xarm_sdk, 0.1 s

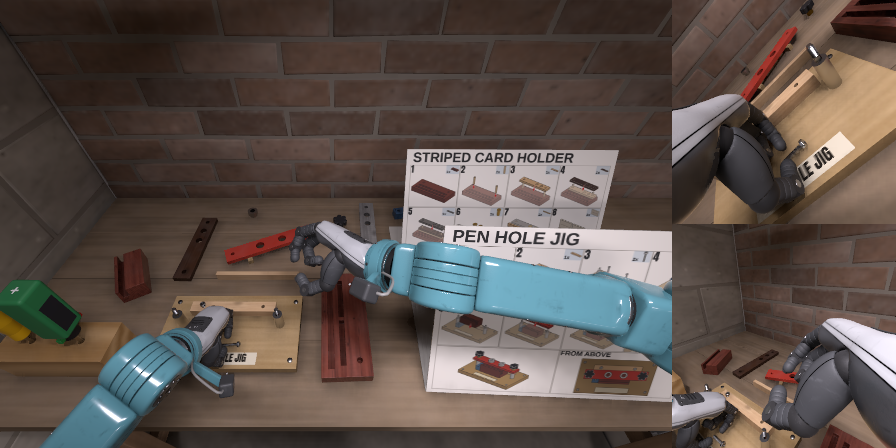R 398 64 1072, -6 73 -68, 94 28 21, 10, tips 17 29 106, 18 65 108, 7 44 75. L 369 209 878, 5 0 -100, -100 1 -5, 6, tips 17 -32 106, 18 -62 108, 6 -43 74. Base. Head 0 45. Camera 126 0 1442, 71 0 -70, 0 -100 0
right.set_servo_cartesian([397.5, 64.0, 1072.1, 162.8, -44.2, 118.9])
right.set_gripper_position(87)
right.move_thumb(17.4, 29.5, 106.4)
right.move_index(17.6, 64.6, 108.0)
right.move_middle(6.6, 43.9, 74.6)
left.set_servo_cartesian([369.0, 209.3, 877.9, -176.9, 0.0, -90.8])
left.set_gripper_position(51)
left.move_thumb(17.4, -31.9, 106.2)
left.move_index(18.0, -62.0, 108.1)
left.move_middle(6.0, -43.5, 73.8)
base.move(0.0, 0.0, 0.0)
head.move(0.1, 44.8)

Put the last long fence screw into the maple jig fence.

right.set_gripper_position(88)
right.move_thumb(17.4, 29.2, 106.7)
right.move_index(17.1, 64.6, 108.0)
right.move_middle(6.6, 44.0, 74.7)
left.set_servo_cartesian([369.0, 209.3, 875.9, -176.9, 0.0, -90.8])
left.set_gripper_position(54)
left.move_thumb(17.4, -31.4, 105.9)
left.move_index(17.9, -61.7, 108.0)
left.move_middle(5.9, -43.5, 73.6)
